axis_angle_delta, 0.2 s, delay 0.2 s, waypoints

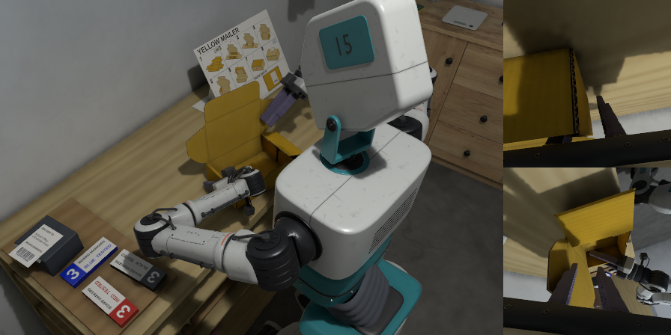R 476 -228 167, 17 75 -63, -85 44 28, 40. L 504 -7 27, 77 -11 -63, 15 99 1, 40. Base. Camera -229 599 1025, 49 -52 -70, -73 -69 0

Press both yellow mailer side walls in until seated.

right position: 0.0 0.0 0.0; rotation: -0.47 -0.06 -0.88 0.6
left position: 0.0 0.0 0.0; rotation: 0.61 0.57 -0.55 0.6; gripper: 0.2
base: 0.0 0.0 0.0
